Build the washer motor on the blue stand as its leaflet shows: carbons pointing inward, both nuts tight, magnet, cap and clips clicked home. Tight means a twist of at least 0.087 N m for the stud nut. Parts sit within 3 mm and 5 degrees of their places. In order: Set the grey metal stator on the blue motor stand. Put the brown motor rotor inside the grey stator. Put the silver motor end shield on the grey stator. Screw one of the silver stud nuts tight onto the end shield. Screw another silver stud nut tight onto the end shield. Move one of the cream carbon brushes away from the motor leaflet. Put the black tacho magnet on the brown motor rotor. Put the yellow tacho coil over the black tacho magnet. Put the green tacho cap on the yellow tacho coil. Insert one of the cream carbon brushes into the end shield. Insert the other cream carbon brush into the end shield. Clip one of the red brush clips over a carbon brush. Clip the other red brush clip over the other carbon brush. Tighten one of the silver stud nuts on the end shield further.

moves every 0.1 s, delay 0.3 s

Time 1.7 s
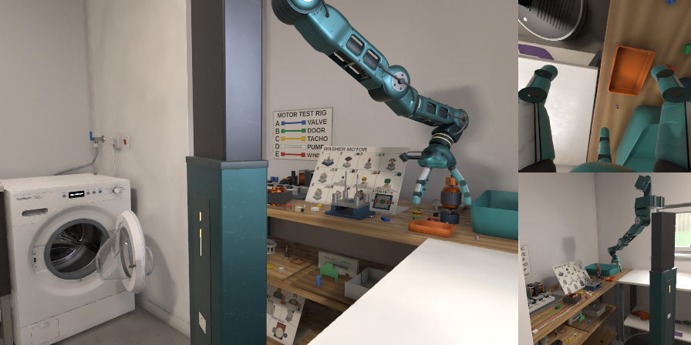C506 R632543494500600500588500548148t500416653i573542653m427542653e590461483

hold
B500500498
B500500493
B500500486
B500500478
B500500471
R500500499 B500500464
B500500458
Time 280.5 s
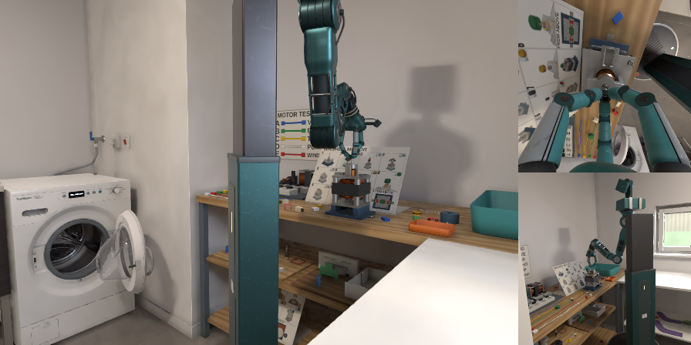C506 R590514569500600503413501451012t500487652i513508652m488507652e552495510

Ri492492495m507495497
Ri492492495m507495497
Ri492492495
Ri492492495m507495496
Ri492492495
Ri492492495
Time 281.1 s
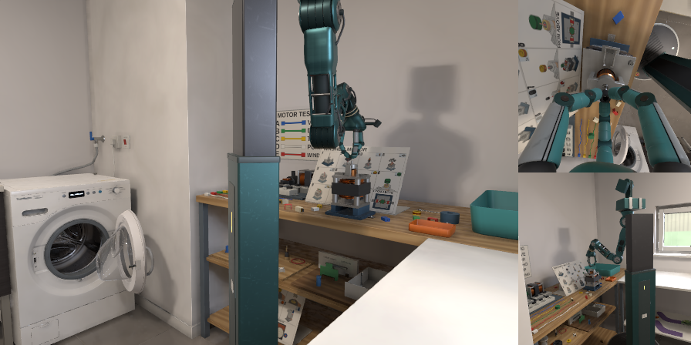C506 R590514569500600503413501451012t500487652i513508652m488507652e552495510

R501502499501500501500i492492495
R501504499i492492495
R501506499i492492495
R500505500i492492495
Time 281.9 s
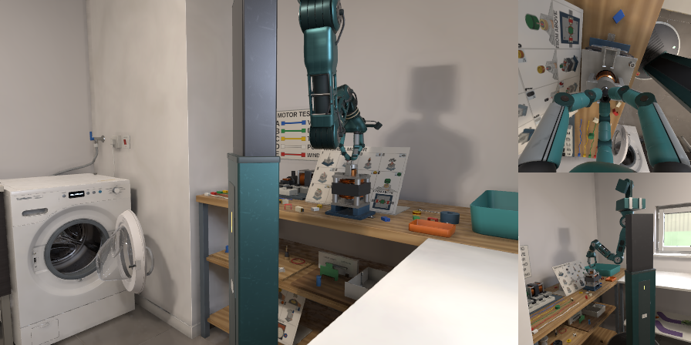C506 R590516569499600504413501451012t500487652i513508652m488507652e551496509

R500506500i492492495
R500506500i492492495
R500506500i492492495
R500506500i492492495
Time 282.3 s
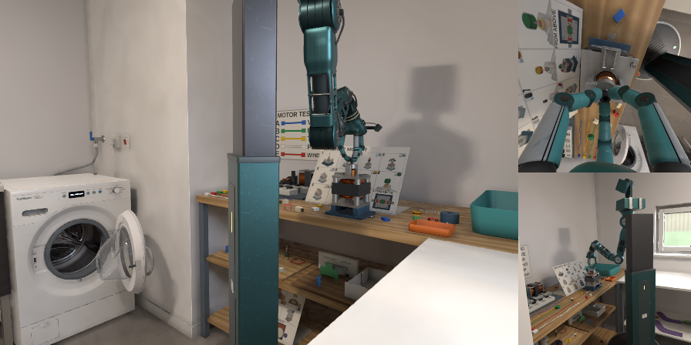C506 R590518569499600504413501451012t500487652i513508652m488507652e551496508

Rt501509496i491491495m508494496
R501505500t501510496i490491494m510494495
R501505500500500501500t501511495i489490493m511493494
Ri489490494m511493494
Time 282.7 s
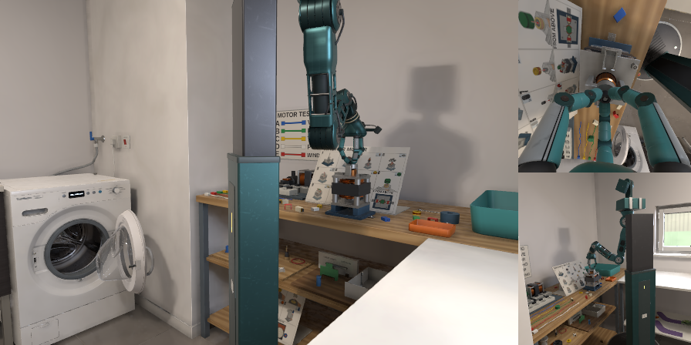C506 R590520569499600504413501451011t500487652i513507652m488507652e550496507

Ri489490494m511493494
Ri489490494m511493494
R500504500i489490494m511493494
R500501500i489490494m511493494
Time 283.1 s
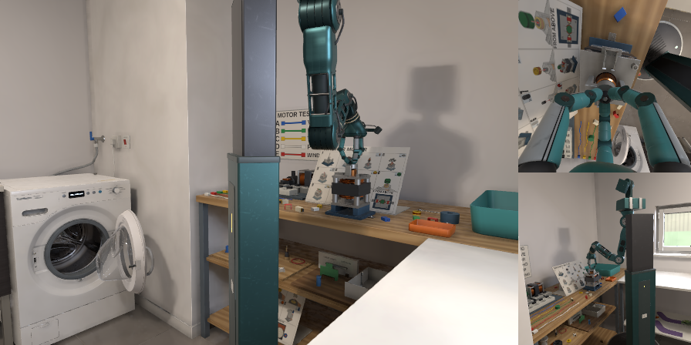C506 R590520569499600505413501451011t500487652i513507651m488507652e550496506

R500497500i489490494m511493494
R500496500i489490493m511493494
Ri489490493m511493494
Ri489490493m512493494
Ri489490492
Ri489490492
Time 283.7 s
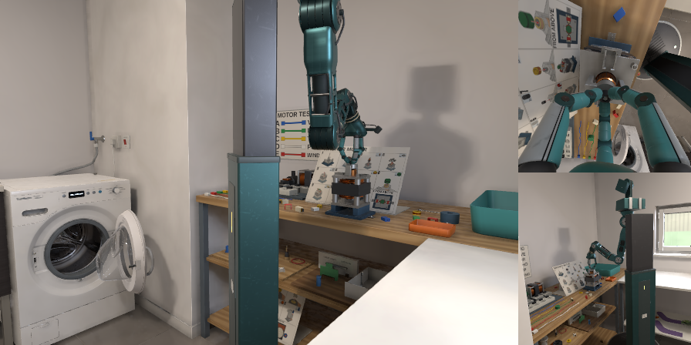C506 R590520569498600504413501451011t500487652i513507652m488507652e551496507

Ri489490493m512493493
Rt500509496i491492495m509494495
Rt500503498i496497498m504498498
Rt500499500i500500499m499500500
Rt500499500i501500500m499501500
Rt500498500i501501500m498501500
Rt500498500i502501500
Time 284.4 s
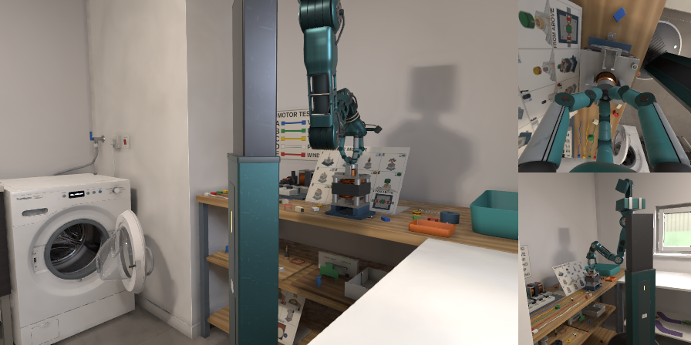C506 R590519569498600504413501451012t500487652i513508652m488507653e551496507

Rt500494500i504502500m496503500
Rt500494500i505503500m495503500
Ri503502500m496502500
hold
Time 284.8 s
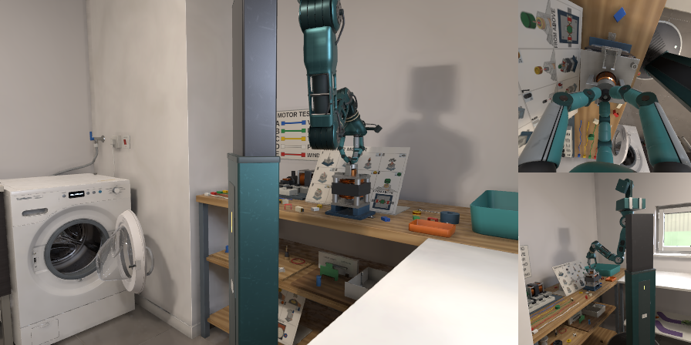C506 R590519569499600504413501451017t500484652i515509652m486508653e551496507

hold
hold
R501488500t500495500i504502500m496503500
R501475500t500490500i508505500m492505500
R502466501499501500500
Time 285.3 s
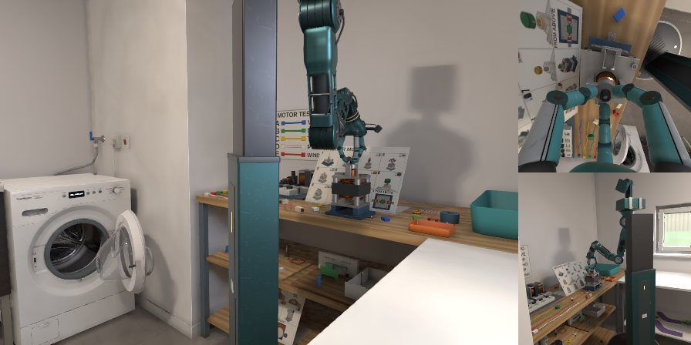C506 R590519569499600504413501451027t500479652i519511652m481511653e551496507

R503467501498502501500
R507478500496505504500
R512492500494509506500
R517503500492513507500
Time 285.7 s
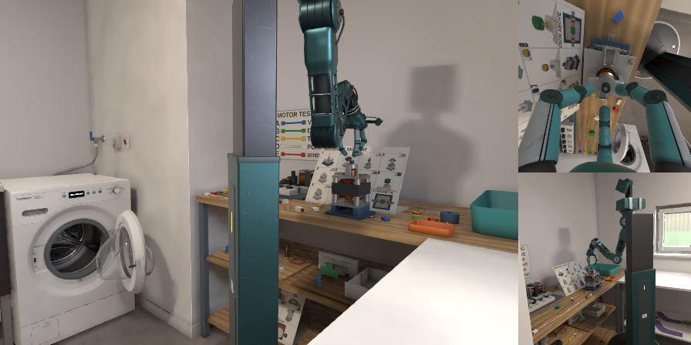C506 R590510569499600504413501451041t500470652i525514652m475514653e553495512

R521508500492515508500
R528510501492517507500
R535510502493518506500
R544510504494519503500
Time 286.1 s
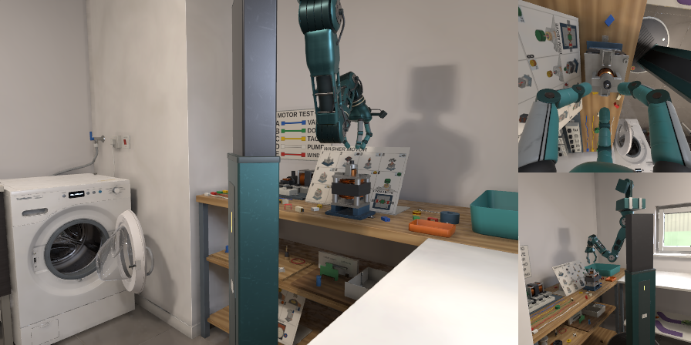C506 R595505569492600497408491462046t500469652i527516652m473515653e559491521

R552510504495519501500
R558509503497518498500
R560508501499516496500
R561506500500513493500
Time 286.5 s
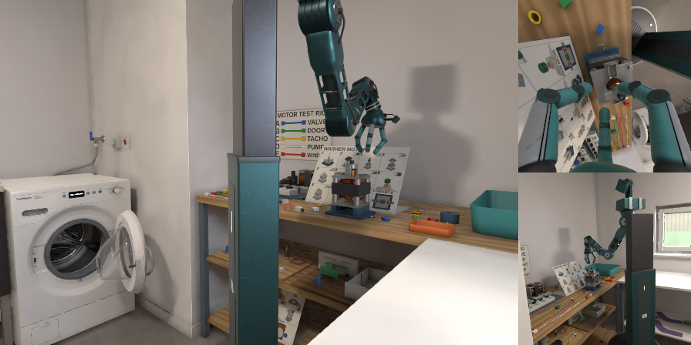C506 R608510569481598490403480488046t500469652i527516652m473515653e569485528

R562504500502510491500
R560505501504507489500
R558507502505505488500
R549517502505503488500
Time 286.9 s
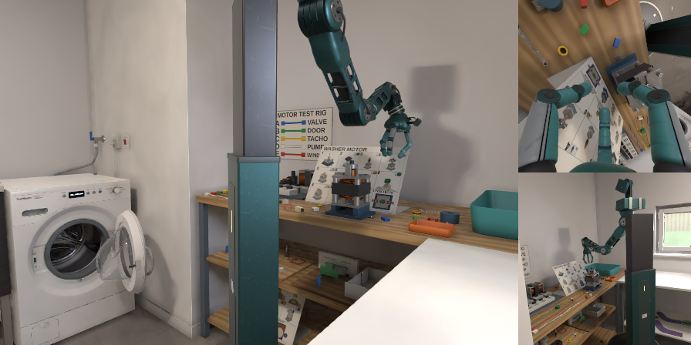C506 R633513570482598491402483512046t500469652i527516652m473515653e583475533

R538528502504502490500
R521539501
R508542501
R500537500
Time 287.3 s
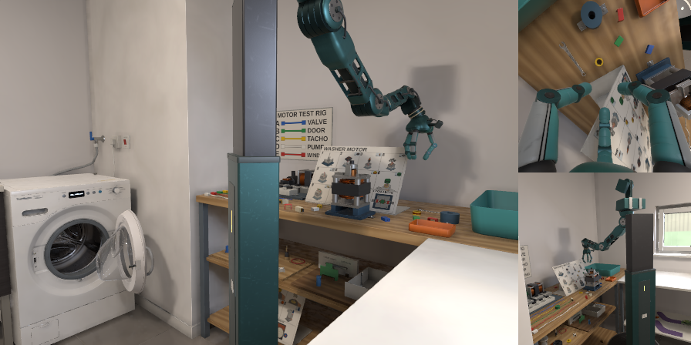C506 R656517571495600497402496519046t500469652i527516652m473515653e592468533

R497526500501499499500
R498513501
hold
R500500500
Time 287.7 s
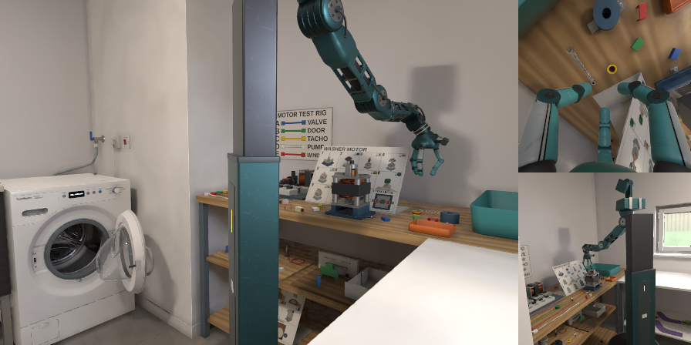C506 R662533571499600499402499520046t500469652i527516652m473515653e595465534

hold
hold
hold
R500504500e499505500
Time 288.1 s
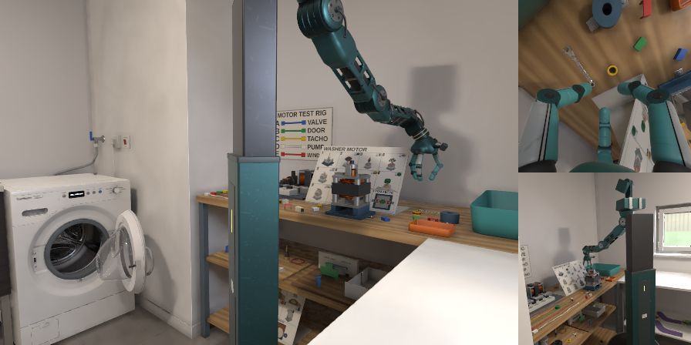C506 R661536571500600500402500520046t500469652i527516652m473515653e594466533

R500512500e500512500
R500520500e500519500
R500526501e500521500
R500528501e501522501
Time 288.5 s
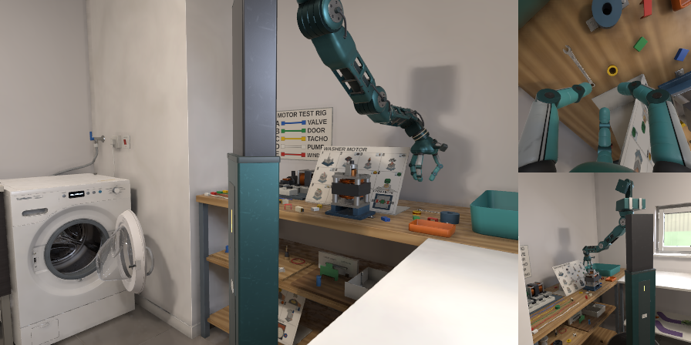C506 R661537571500600500402500520046t500469652i527516652m473515653e594466533

R500527500e501522500
R501523500e500523500
R500523500e500523499
R500521500e499524499
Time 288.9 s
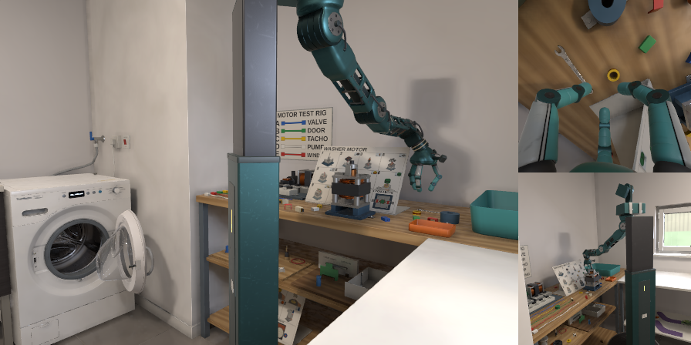C506 R661548571500600500402500520046t500469652i527516652m473515653e594475534

R500516500e498526498
R500508500
R500502500
hold
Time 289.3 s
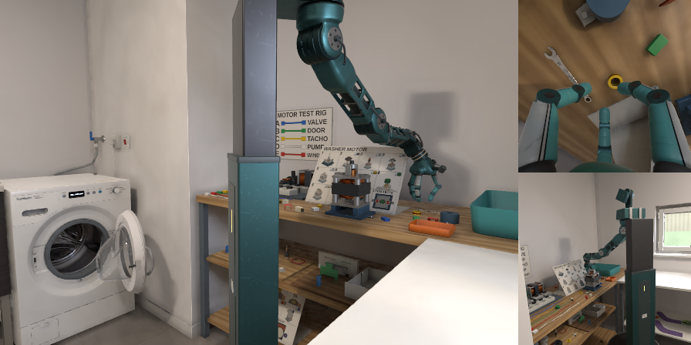C506 R661558571500600500402500520046t500469652i527516652m473515653e594484534

hold
hold
R496504498
R491508495
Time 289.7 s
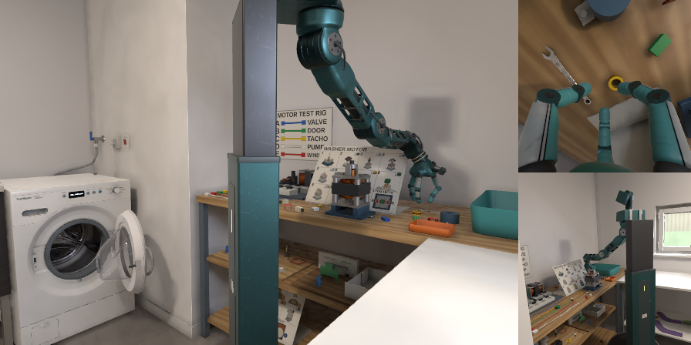C506 R661559571500600500402500520046t500469652i527516652m473515653e594488533

R488510494
R489509494
R494506497
R498503499
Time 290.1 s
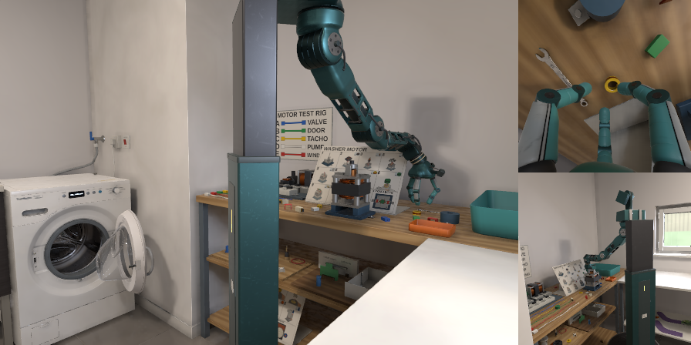C506 R659561570500600500402500520046t500469652i527516652m473515653e592491532

hold
hold
hold
hold
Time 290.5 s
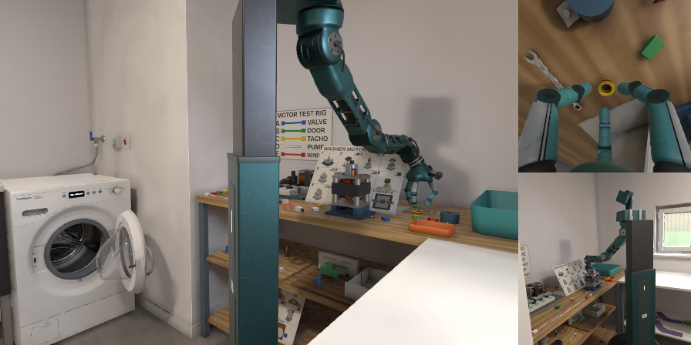C506 R657563569500600500402500520046t500469652i527516652m473515653e590494530

hold
R498508500
R497515500
R497517500
R499513500
R500509500
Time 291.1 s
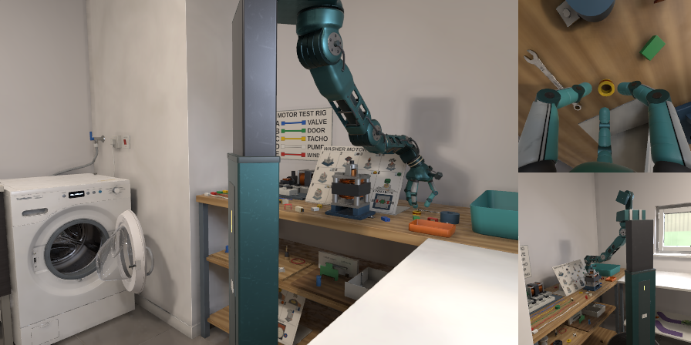C506 R657564569500600500402500520046t500469652i527516652m473515653e590494531

R500506500
hold
hold
hold
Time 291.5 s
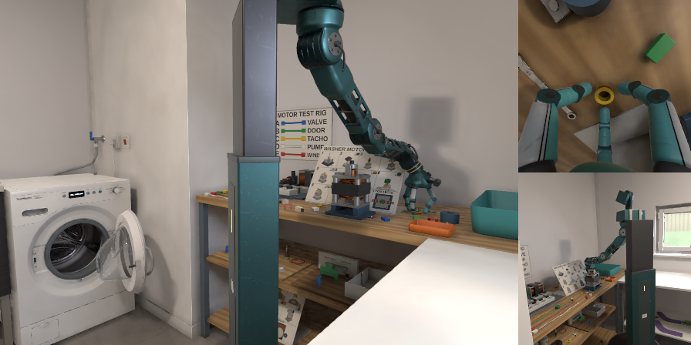C506 R656569569500600500402500520046t500469652i527516652m473515653e591493531

Rt500505500i496498500m505497500
hold
Rt500505500i496498500
Rt500505500i496498500m505497500
Rt500505500i496498500m505497500
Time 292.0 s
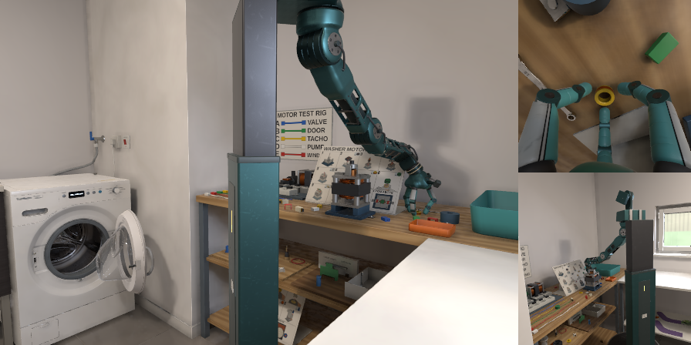C506 R656570569500600500402500520045t500469652i527515652m474515653e591493532

Rt500505500i496498500m505497500
Rt500505500i496498500m505497500
Rt500501500i499500500m501499500
Rt500503498i495497498m505497497
